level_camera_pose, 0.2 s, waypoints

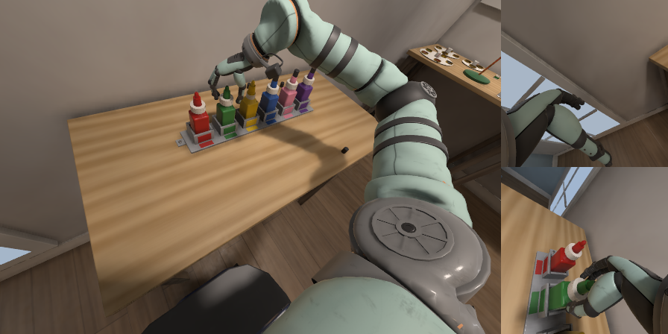R -12 288 404, 1 100 0, -99 1 15, 44, tips 13 11 105, 18 68 105, 3 68 106. L -487 121 -44, 0 100 0, 77 0 -64, 81, tips 13 10 103, 18 -89 104, 3 -90 105. Base. Camera 406, 14 83 55, 99 -17 0
R497572351501600500401501515044t500500500i500500500m500500500 L378530239500600500577500436081t500500500i500500500m500500500 B500500500

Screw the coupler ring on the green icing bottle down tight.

R497572351501600500425501434047t500498500i500501500m500501500 L378530239500600500576500435081
